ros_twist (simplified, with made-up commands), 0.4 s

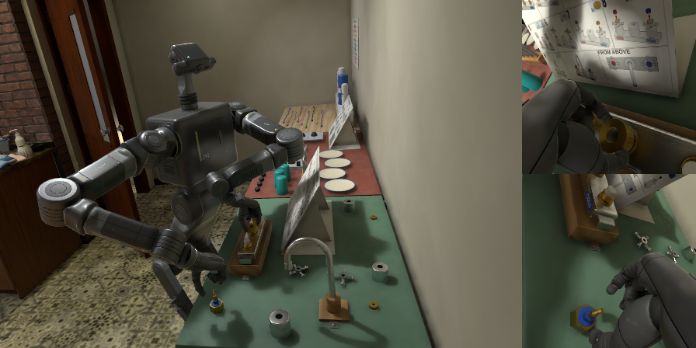R 313 -340 86, 0 0 -100, 19 98 0, 31, tips 15 15 124, 15 78 125, 6 43 74, -10 40 66, -21 39 60. L 234 -35 104, 0 0 -100, -28 -96 0, 22, tips 17 -21 124, 16 -70 125, 7 -45 63, -10 -42 56, -22 -42 51. Base. Camera 978 -911 747, -57 74 -36, 81 57 -11

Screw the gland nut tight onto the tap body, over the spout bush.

right_twist: {linear: {x: 0.000, y: 0.000, z: 0.000}, angular: {x: 0.00, y: 0.00, z: 0.00}}
right_gripper: {position: 0.031}
right_thumb: {thumb_x: 0.000, thumb_y: 0.000, thumb_z: 0.000}
right_index: {index_x: 0.000, index_y: 0.000, index_z: 0.000}
right_middle: {middle_x: 0.000, middle_y: 0.000, middle_z: 0.000}
right_ring: {ring_x: 0.000, ring_y: 0.000, ring_z: 0.000}
right_little: {little_x: 0.000, little_y: 0.000, little_z: 0.000}
left_twist: {linear: {x: 0.001, y: 0.001, z: -0.002}, angular: {x: 0.00, y: 0.01, z: -1.88}}
left_gripper: {position: 0.006}
left_thumb: {thumb_x: 0.000, thumb_y: 0.000, thumb_z: 0.000}
left_index: {index_x: 0.000, index_y: 0.000, index_z: 0.000}
left_middle: {middle_x: 0.000, middle_y: 0.000, middle_z: 0.000}
left_ring: {ring_x: 0.001, ring_y: -0.004, ring_z: -0.002}
left_little: {little_x: 0.000, little_y: 0.000, little_z: 0.000}
cmd_vel: {linear: {x: 0.000, y: 0.000}, angular: {z: 0.000}}
